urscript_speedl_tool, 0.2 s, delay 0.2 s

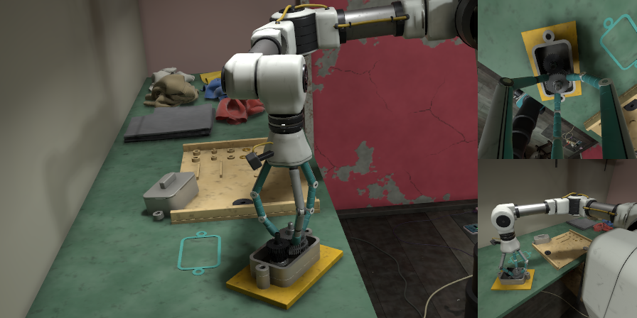R 55 534 962, 0 100 1, -22 -1 98, 42, tips 0 -27 199, 24 14 199, -24 14 199. Base. Camera 608, -3 37 93, 100 8 0

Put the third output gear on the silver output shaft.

speedl(in_tool([0.001, 0.000, -0.003, 0.00, 0.00, -0.02]), a=5)
rq_move(185)
set_thumb([0.000, -0.010, 0.001])
set_index([0.015, 0.007, 0.000])
set_middle([-0.013, 0.009, 0.000])
set_base([0.000, 0.000, 0.00])
